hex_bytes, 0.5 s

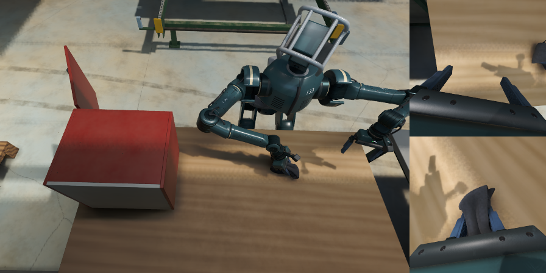R 429 981 389, 56 79 -25, -41 0 -91, 40. L 703 859 416, -7 97 -23, -96 0 29, 110. Base. Camera 1819, 2 87 50, 100 -2 0

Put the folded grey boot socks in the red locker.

90C7FF6A67EB807815D9B800800800800800800000800800800
